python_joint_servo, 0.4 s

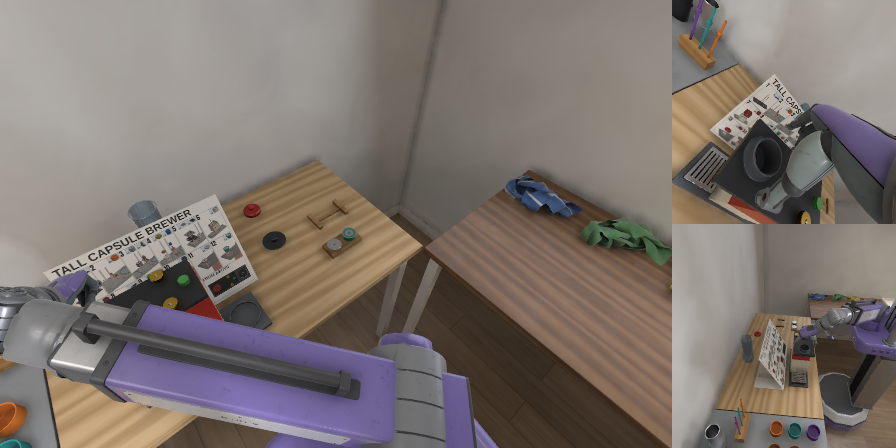R joints -49 103 33 -32 -82 38, 494 362 331, 2 -20 -98, 100 9 0, 65, tips 15 -9 122, 15 103 119, 6 39 93, -8 32 78, -18 32 70. Torso joints 717. Base. Camera 21 130 894, 55 -36 -75, -55 -84 0
arm.servo_j([-0.849, 1.795, 0.033, -0.567, -1.425, 0.664])
arm.gripper.move(0.065)
arm.move_thumb(0.015, -0.009, 0.122)
arm.move_index(0.015, 0.103, 0.119)
arm.move_middle(0.006, 0.039, 0.093)
arm.move_ring(-0.008, 0.032, 0.078)
arm.move_little(-0.018, 0.032, 0.070)
torso.move(0.717)
base.move(0.000, 0.000, 0.000)

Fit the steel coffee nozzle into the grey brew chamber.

arm.servo_j([-0.779, 1.812, 0.035, -0.535, -1.404, 0.609])
arm.gripper.move(0.051)
arm.move_thumb(0.015, 0.001, 0.122)
arm.move_index(0.015, 0.096, 0.121)
arm.move_middle(0.007, 0.036, 0.088)
arm.move_little(-0.018, 0.032, 0.071)
